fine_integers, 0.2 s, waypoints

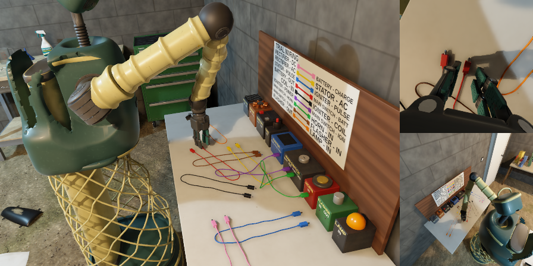R 479 18 41, 1 0 -100, 89 45 0, 34. Base. Camera 356 -1246 850, 8 86 -51, 99 -14 -9
47926,1800,4081,16377,26733,22,3409,0,0,0

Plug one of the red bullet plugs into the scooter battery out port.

48032,1740,3865,16424,26809,4,3410,-5,1,1
